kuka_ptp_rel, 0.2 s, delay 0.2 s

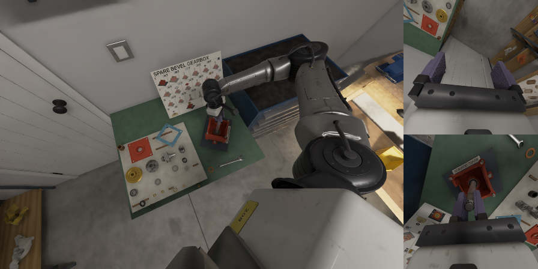R joints 70 66 -95 116 -96 88 -144, 359 -352 1027, -33 -9 -94, -26 97 0, 15. L joints -23 135 28 92 130 -87 21, 486 395 1433, 0 0 -100, 0 100 0, 94. Torso joints 584. Base. Head -47 68. Camera 198 -42 1628, 25 -28 -93, -74 -68 0

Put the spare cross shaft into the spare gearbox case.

R: PTP_REL {A1 -0.82, A2 -0.40, A3 -0.30, A4 -0.59, A5 -0.70, A6 -0.83, A7 -0.06}
R: GRIP(9.0)
